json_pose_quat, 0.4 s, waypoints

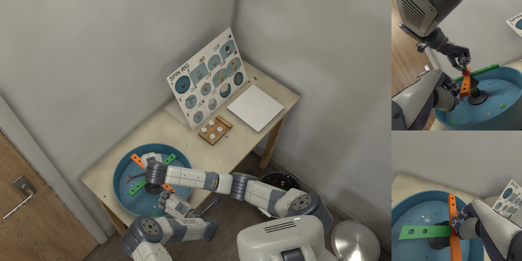R 646 -100 129, 1 1 -100, 87 -49 1, 0, tips 26 58 113, 17 54 122, 7 45 63, -10 43 55, -22 42 51. L 524 -84 103, 67 -9 -74, -74 -20 -64, 3, tips 15 -38 124, 20 -56 126, 4 -56 125, -12 -56 122, -27 -58 109. Camera 88 241 1470, 35 -39 -85, -74 -67 0
{"right": {"position": [0.646, -0.100, 0.129], "rotation": [0.002, -0.864, -0.504, -0.009], "gripper": 0.000, "thumb": [0.026, 0.058, 0.113], "index": [0.017, 0.054, 0.122], "middle": [0.007, 0.045, 0.063], "ring": [-0.010, 0.043, 0.055], "little": [-0.022, 0.042, 0.051]}, "left": {"position": [0.524, -0.084, 0.103], "rotation": [0.193, -0.714, 0.601, -0.303], "gripper": 0.003, "thumb": [0.015, -0.038, 0.124], "index": [0.020, -0.056, 0.126], "middle": [0.004, -0.056, 0.125], "ring": [-0.012, -0.056, 0.122], "little": [-0.027, -0.058, 0.109]}}

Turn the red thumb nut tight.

{"right": {"position": [0.637, -0.104, 0.130], "rotation": [0.001, -0.865, -0.502, -0.003], "thumb": [0.016, 0.030, 0.123], "index": [0.016, 0.064, 0.124], "middle": [0.007, 0.044, 0.070], "ring": [-0.010, 0.039, 0.061], "little": [-0.021, 0.041, 0.054]}, "left": {"position": [0.521, -0.085, 0.104], "rotation": [0.195, -0.713, 0.601, -0.304], "index": [0.021, -0.055, 0.126], "middle": [0.003, -0.056, 0.125], "ring": [-0.012, -0.057, 0.122]}}
